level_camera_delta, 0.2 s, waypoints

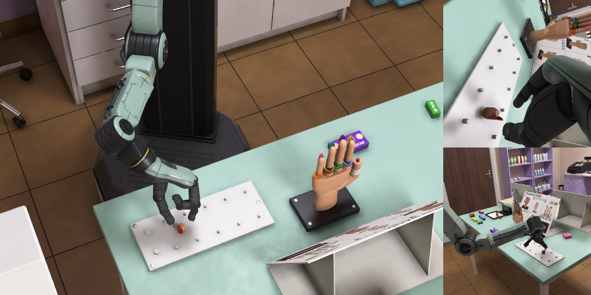R -75 1487 935, 12 83 -54, 97 1 22, 17, tips 19 31 149, 20 81 150, 8 52 89, -13 48 80. Base. Camera 1562, 1 79 61, 100 -1 0

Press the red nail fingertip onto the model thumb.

R499500500502482501499t501500500i500500499m500500500r500500500 B500500500
